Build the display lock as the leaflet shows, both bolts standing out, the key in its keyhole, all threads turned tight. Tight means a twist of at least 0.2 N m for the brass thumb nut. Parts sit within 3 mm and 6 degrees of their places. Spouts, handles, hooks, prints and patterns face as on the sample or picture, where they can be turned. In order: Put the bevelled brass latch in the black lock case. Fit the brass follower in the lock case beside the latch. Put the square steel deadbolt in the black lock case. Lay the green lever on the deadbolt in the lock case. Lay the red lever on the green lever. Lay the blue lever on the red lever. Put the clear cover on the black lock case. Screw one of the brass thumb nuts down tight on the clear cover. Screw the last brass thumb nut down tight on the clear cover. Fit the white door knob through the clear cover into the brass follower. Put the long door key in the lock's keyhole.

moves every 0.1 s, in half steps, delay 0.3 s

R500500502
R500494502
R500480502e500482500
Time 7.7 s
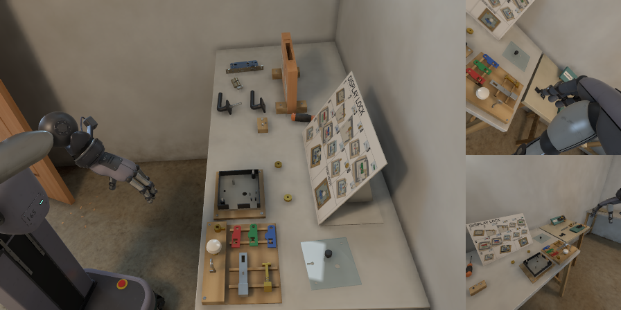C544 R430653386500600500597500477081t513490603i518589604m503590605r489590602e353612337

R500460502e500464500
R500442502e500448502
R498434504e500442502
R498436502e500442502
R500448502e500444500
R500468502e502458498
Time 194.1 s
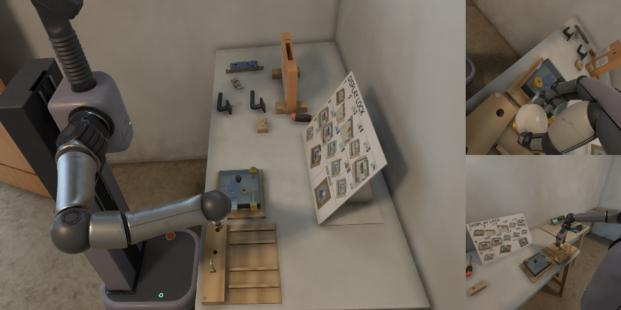C544 R473710411499600500502500600035t513514604i521562605m505562605r492536547e412650361

R552488630500502500500
R547508612
R535530585
R520546552
R510544527
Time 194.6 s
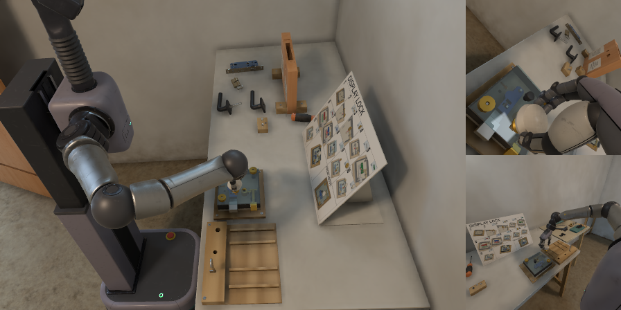C544 R484706437499600499503501600035t513514604i521562605m505562605r492536547e432643372

hold
hold
hold
hold
R498498501
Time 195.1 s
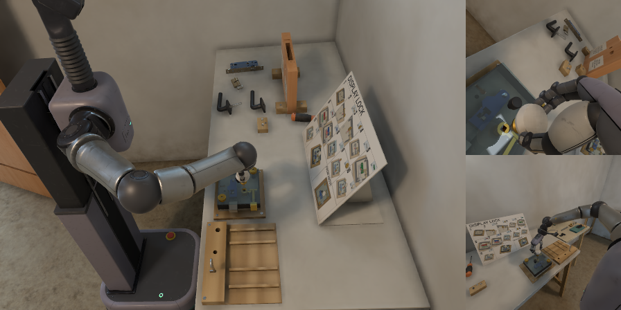C544 R488713446499600500503500600035t513514604i521562605m505562605r492536547e438645377

hold
R498500501
R497504503500500502500
R497510503
R497514503
R500518502
R500518502
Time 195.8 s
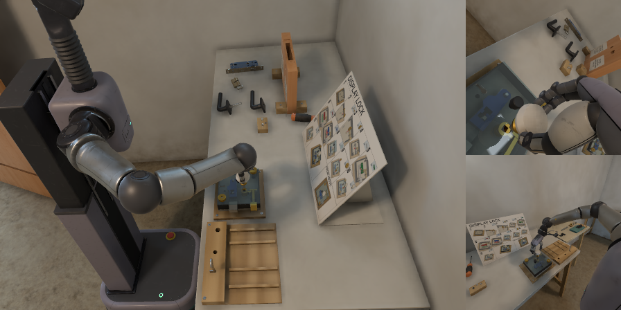C544 R488714446498600500503500600035t513514604i521562605m505562605r492536547e438646377

R500518502
R498518501
R498518501
R498516501
R500514502
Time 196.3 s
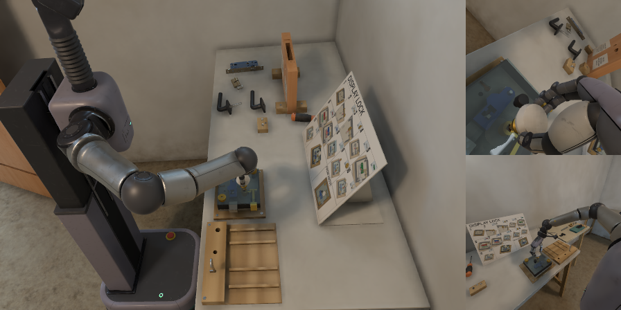C544 R488718446498600500503501600035t513514604i521562605m505562605r492536547e439647378

R500512502
hold
hold
hold
Rt501516497i498491498m500491497
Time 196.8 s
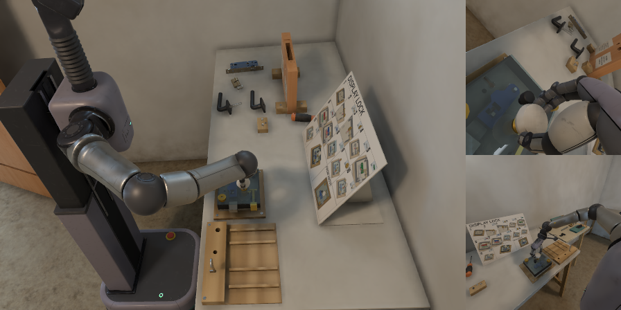C544 R488721446498600500503501600035t513514604i521562605m505562605r492536547e439649378

Rt500506499i499497499m500497499
Rt500499500i500501500m500501500
Rt500498500i501502500m500502500
Rt500497500i501503500m500503500
Rt500497500i500504500m500504500
Rt500494500i500508500m500508500r500499504
Rt500496500i499506500
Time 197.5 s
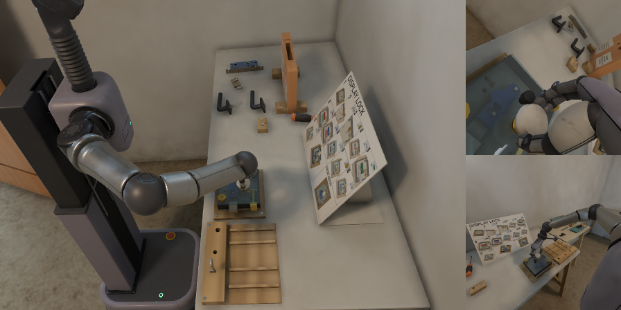C544 R488721446498600500503501600040t513511604i521564605m505564605r492536547e439649378

Rm500504500r500499504
Rr500499504
Rr500499504
hold
hold
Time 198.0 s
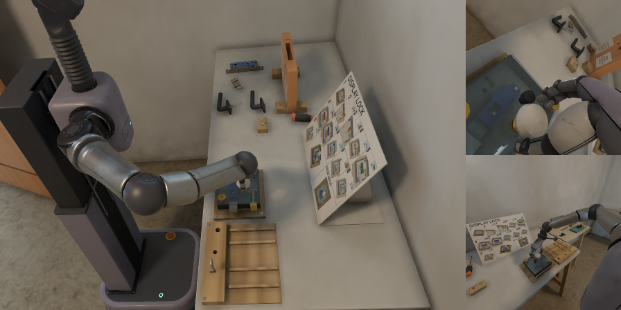C544 R488721446498600500503501600052t513507604i520571605m505572606r492535552e439649378

R497482503r500500501
R498462501
R496434493500494500500
R491418479500484500500t500505500i500496500m500496500
R481424450502466500500t500513500i500488500m500488500
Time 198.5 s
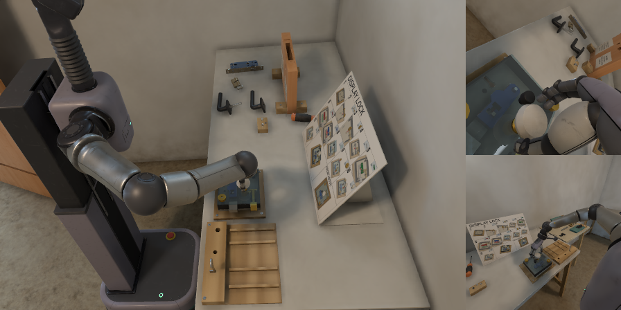C544 R488719446498600500503501600053t513506604i520571605m505572606r492534555e439648378

R472442423501448502500i500488500m500488500
R464466396501432504500t500501500i500499500m500499499
R457484382501420504500t501508499i500496500m500496499r500500499
R455494374503414505500t500503500m500496500r500499500
R453498371503412505500
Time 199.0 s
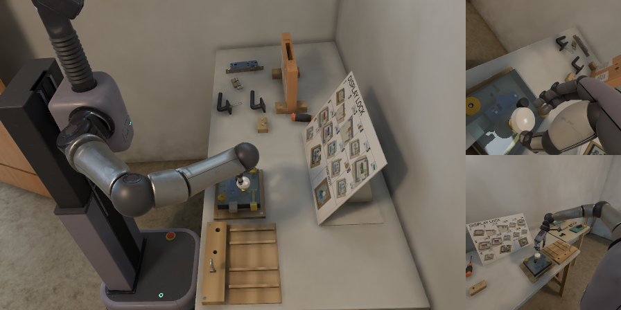C544 R484707436498600500480500598032t513517604i520561605m505561605r492534555e434645374

R453498371503412505500t500504499i500497499m500498499e483514486
R453498371503412503500t501513497i499493498m500495498r500501498
R454498369503412503500t500502500i500498500m500498500r500501500
R454498369503412503500t500505499i500497500m500496500r500501499
R453500371503414505500t499493502i500504501m500503501r500500501
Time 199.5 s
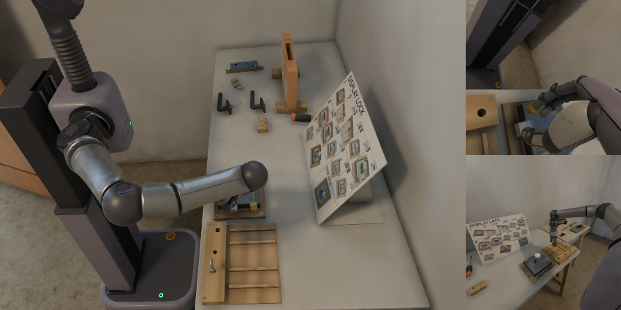C544 R476706410496600500429497571019t513525603i520555604m505556604r492533555e430647370

R456504376503418505500e473488485
R462520394503428503500e482478491
R469538416503442503500t500498500e487482495
R478550445501462502500e496492499
R489550470500478502500e503500503
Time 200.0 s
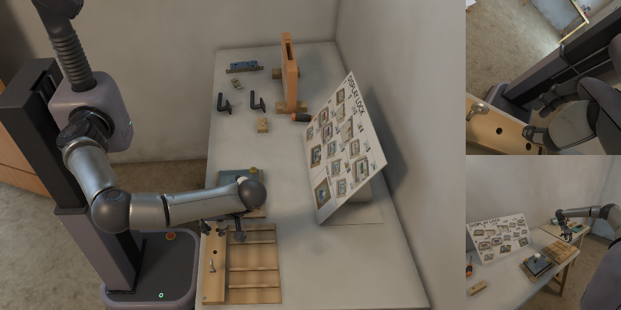C544 R467706386494600501403494522023t512521605i520557605m505558605r492534555e425646367

R495536488
hold
hold
hold
hold
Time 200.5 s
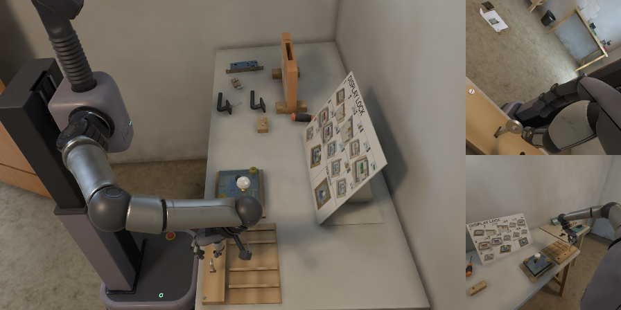C544 R465715378493600500400493504024t512521604i519557605m505558605r492534555e425646367

R500510502
R500522502500498500500
R500534502
R502538500
R502536500
R500530502
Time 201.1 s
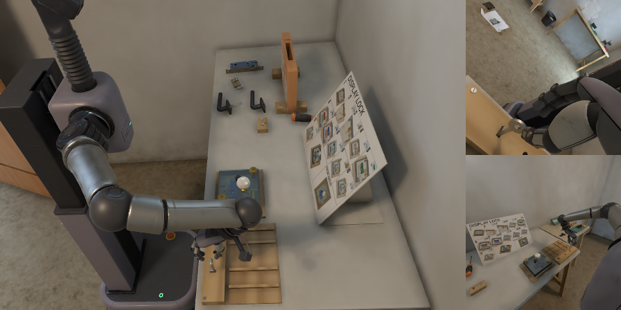C544 R465717378493600500400493504024t512521604i519557605m505558605r492534555e426646368

R500520502
hold
hold
Rt500504500i500496500m500496500
Rt500505500
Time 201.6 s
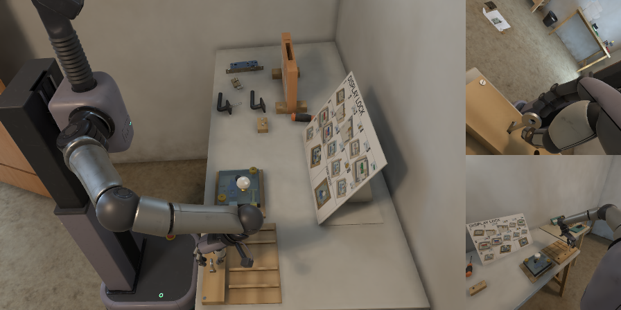C544 R465723378493600500400493503024t512521604i519557605m505558605r492534555e428648369

Rt500505500i500495500m500495500
Rt500504500i500495500m500495500
Rt500504500i500495500m500495500
Rt500504500i500495500m500495500
Rt500504500i500495500m500495500
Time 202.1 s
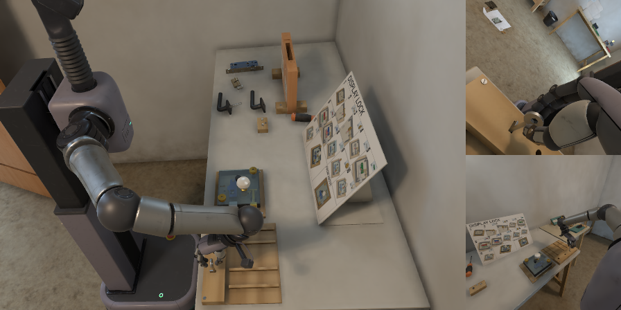C544 R465724378493600500400493503015t513526604i520553605m505553605r492534555e428648369

Rt500504500i500495500m500495500
Rt500504500i500495500m500495500
Rt500504500i500496500m500496500
Rt500503499i500498499m500499499
Rt501507497i499497498m500498498r500500499
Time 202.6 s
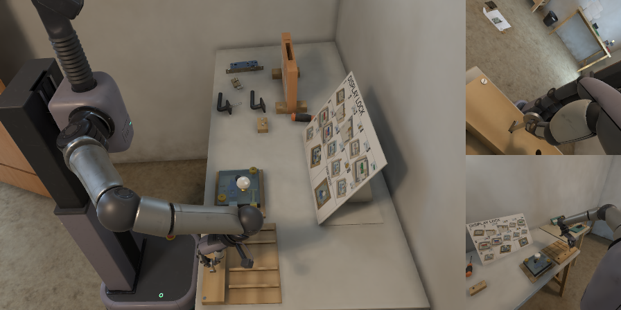C544 R465723378493600500400493503002t513531605i520545606m505546605r492534555e428648369

R498500501t501509497i499497498m500497498r500500497
Rt501509497i499496498m500496498
Ri499495498
Rr500500498
R500498502r500500498
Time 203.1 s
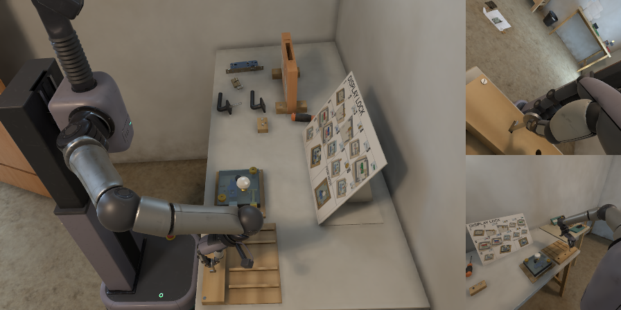C544 R465724378493600500400493503000t513533604i520544605m505545605r492534553e428648369

hold
Rr500500498
R500488502
R500472502
R500448508m499495498r500501498
R500422516
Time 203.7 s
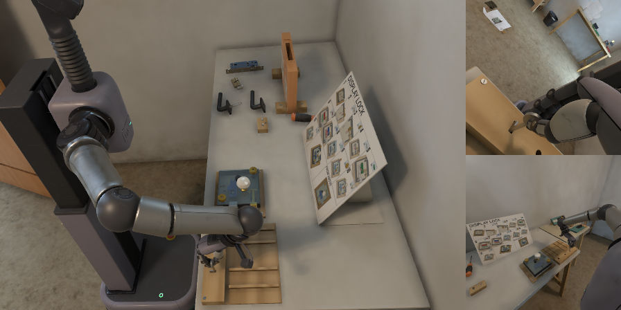C544 R465724378493600500400493503000t513533604i520544605m506545605r492534550e428648369

R502416542e493460502
R505424573
R508444603500500502500m500496498r500501499
R511462622
R513474633501500504500
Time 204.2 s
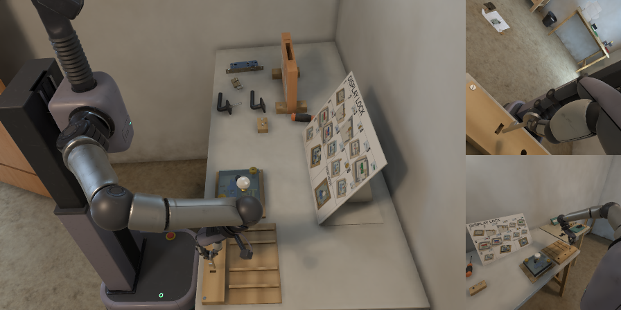C544 R465712381493600500400493504000t513533604i520544605m505544605r492535548e426643369

R512480637
R511482641501500504500
R511482641
R511482641501500502500
R511482641501500502500
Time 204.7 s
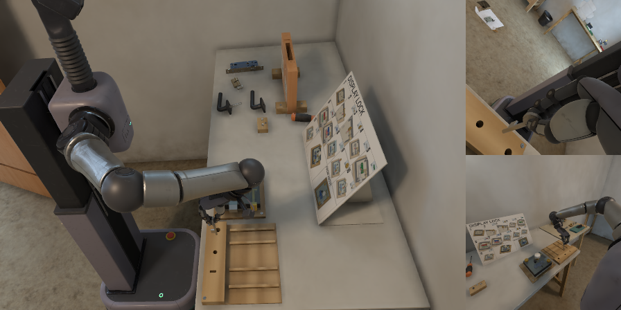C544 R468705405491600500400491503000t513533604i520544605m506544605r492536547e436638377

R511484639501500502500
R512484637501500502500e556506582
R511498624501500502500e550520574
R507518605501500502500
R504538577
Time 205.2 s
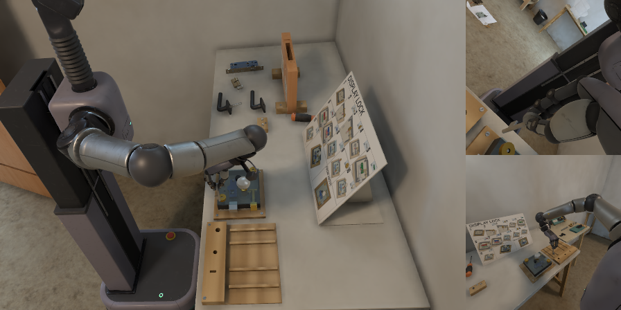C544 R470702432490599500401490503000t513533604i520544605m506544605r492536547e447636392

R501548548
R501542523
R500526508
hold
hold
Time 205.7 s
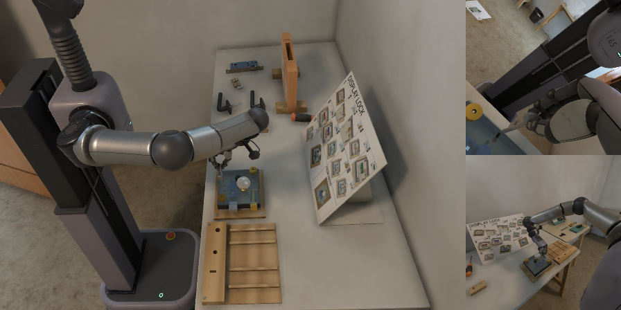C544 R472707450488599501401488503000t513533604i520544605m506544605r492536547e454641402

hold
hold
R498500501502498499500
R498504500506496499500
R498506500
R498508500
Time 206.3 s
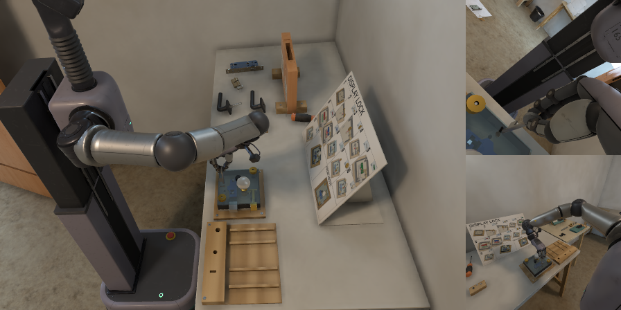C544 R472710450488599501401488503000t513533604i520544605m506544605r492536547e454642402

R498510501
R498512501
R498514501
R498514501
R498512501
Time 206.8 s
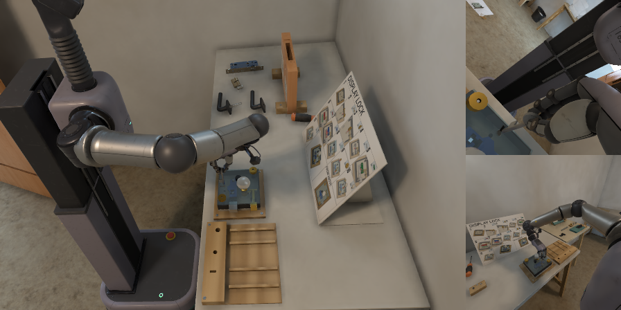C544 R472712450488599504401488501000t513533604i520544605m506544605r492536547e454643402

R500508502
R500506502
R500506502
R498506501
hold
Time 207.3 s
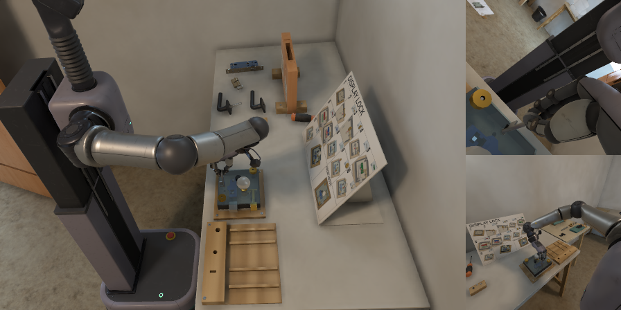C544 R472714450488599504401488501000t513533604i520544605m506544605r492536547e454644402

hold
hold
Rt502508498i499496499
hold
hold
R500500502
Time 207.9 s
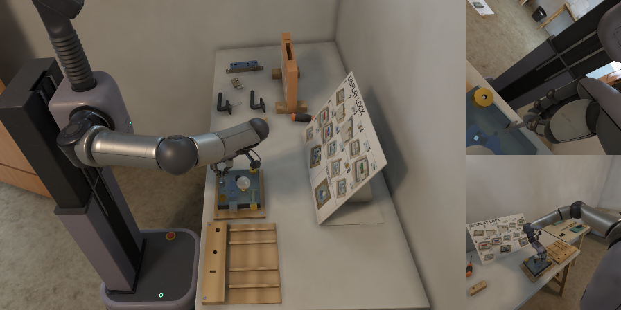C544 R472715450488599504401488501000t513533604i520544605m506544605r492536547e455645402

R500502502502498500500
R500506502
R498506501
R498508501
hold
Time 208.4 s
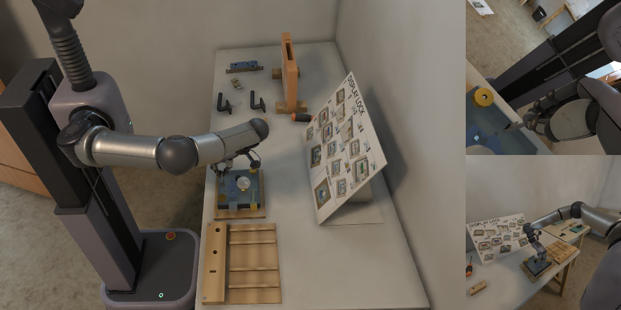C544 R472715450488599504401488500000t514533605i520545606m506544605r492536547e455645402

hold
hold
R500498502
R500494502
R500492502
hold
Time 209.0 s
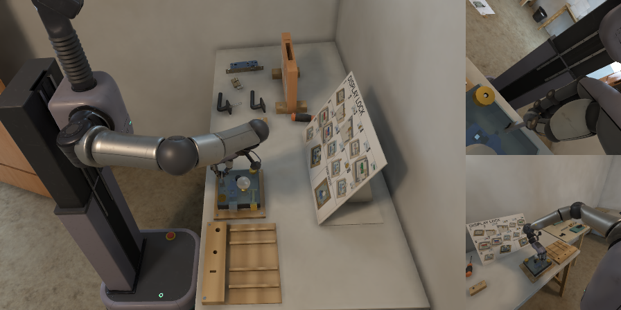C544 R472716450488599504401488500000t514533605i520545606m506544605r492536547e455646402

hold
hold
hold
R497500503496496499500
R497500503492490498500
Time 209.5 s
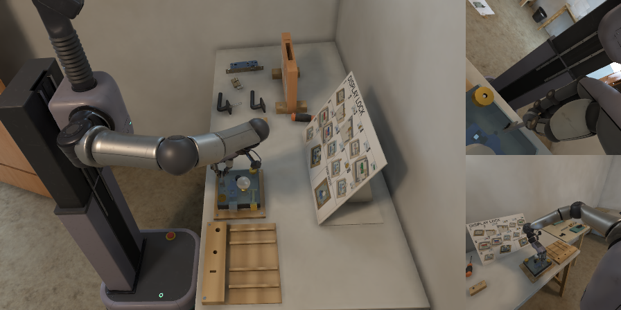C544 R472715450488599504401488500000t514533605i520545606m506544605r492536547e455645402

Rt500508497i499495498
R499502504
R499504504
R498506501
R498506501
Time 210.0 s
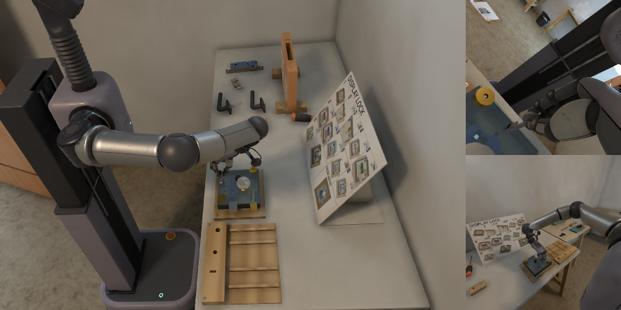C544 R472715450489599501401489496000t513533605i520544606m506544605r492536547e455645404

R498506501
hold
hold
hold
hold
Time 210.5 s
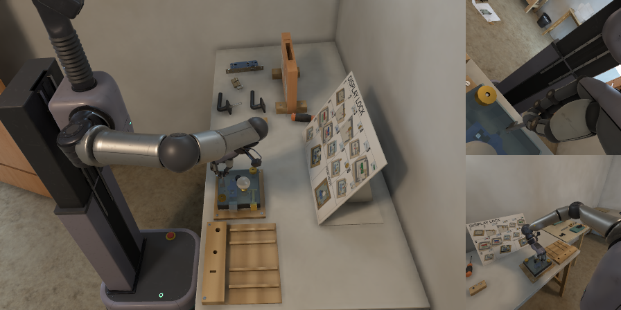C544 R472717450488599501401489496000t513533604i520544605m506544605r492536547e456645405

R500500502500504498500
R500502500500510498500
R498504500
R498506500
R498510501
R500512502
R500514502
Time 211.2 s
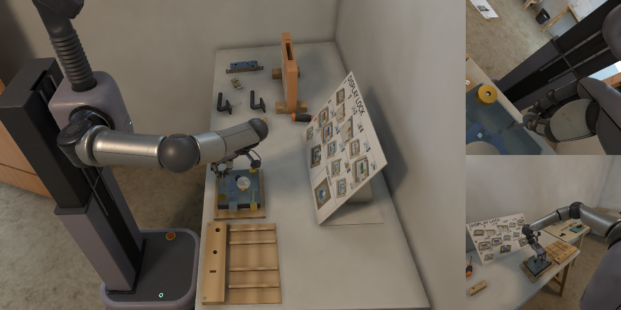C544 R472717450489599501401489500000t513533604i520544605m506544605r492536547e455646404

R498514501
R498512501
R498508501
R500508502
R500508502
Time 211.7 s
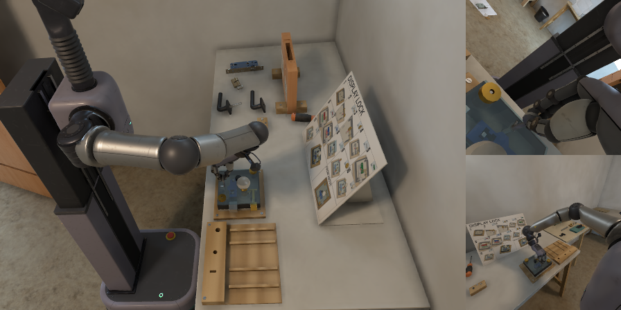C544 R472720450489599501401489500000t513533604i520544605m506544605r492536547e455647404

hold
hold
R498500501
hold
hold
